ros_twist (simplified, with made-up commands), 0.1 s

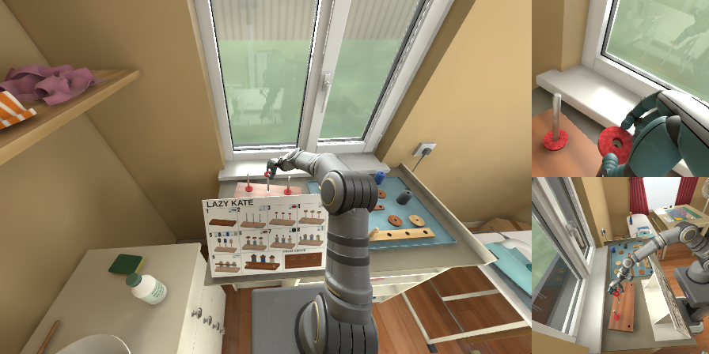R 629 106 148, -4 44 -90, 100 8 0, 21, tips 13 16 91, 14 62 92, 5 37 57. Base. Camera 22 154 717, 72 -5 -69, -6 -100 0

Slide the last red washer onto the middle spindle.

twist: {linear: {x: 0.003, y: -0.003, z: -0.008}, angular: {x: 0.00, y: 0.00, z: 0.00}}
gripper: {position: 0.018}
thumb: {thumb_x: 0.000, thumb_y: 0.000, thumb_z: 0.000}
index: {index_x: 0.000, index_y: 0.000, index_z: 0.000}
middle: {middle_x: 0.000, middle_y: 0.000, middle_z: 0.000}
cmd_vel: {linear: {x: 0.000, y: 0.000}, angular: {z: 0.00}}
